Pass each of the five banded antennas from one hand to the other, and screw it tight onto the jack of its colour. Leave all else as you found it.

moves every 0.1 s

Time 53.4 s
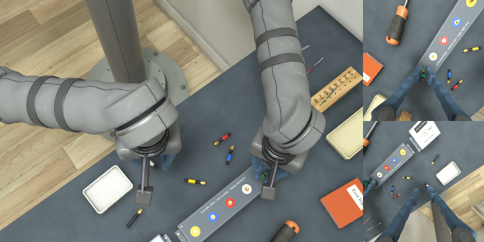C568 R482667295500600500401500485022e406623322 L542694296503599490417508555006e527621384

L500502500501536496500
hold
hold
hold
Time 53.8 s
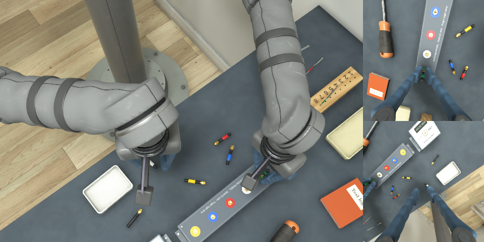C568 R482667295500600500401500485022e406623322 L542694296503599490438509578006e527621384

hold
hold
L500500500
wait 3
L500500500500500500512
hold
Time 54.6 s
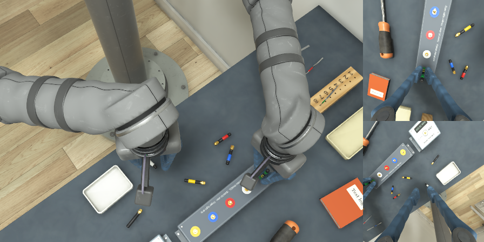C568 R482667295500600500401500485022e406623322 L542694296503599490439509578006e527621384

hold
hold
hold
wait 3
R498504502500497500508 L500494500500500500506
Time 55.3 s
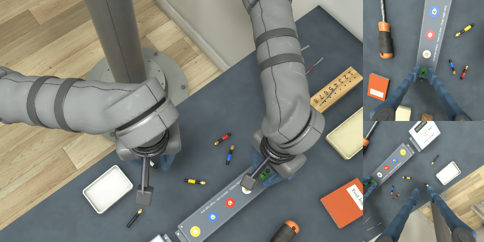C568 R482667295500600500401500485022e406623322 L542694296503599490439509578018e527621384

R496508504500493500500 L501487500
R493517509500486500500 L501475501500498501500
R490524513500480500500 L500465501500495503500
R487533518500473500500 L499460501500489507500
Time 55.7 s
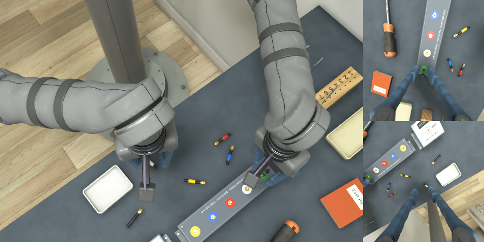C568 R481671297500600500404500474030e404627322 L542688296502599490437509577024e530620385

R485538521500467500500e482539512 L498459502499483511500
R483542523500465500500e481543515 L497465502499476515500
R483543524500466500500e481542517 L495472502498471519500
R484539522500470500500e483537517 L494479503496467522500
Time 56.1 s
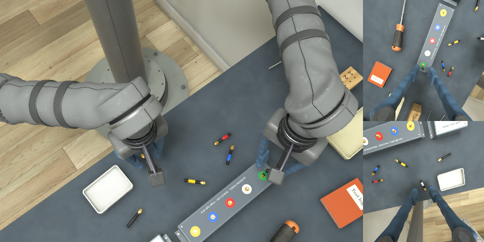C568 R476683304500600500419500442030e398639327 L541677296491599488421501562024e535617387

R487533518500476500500e486530515 L492483503494465523500
R490524514500484501500e490521511 L491485505492464523500
R493516509500490501500 L490485505490464522500
R496509505 L489485506488464521500
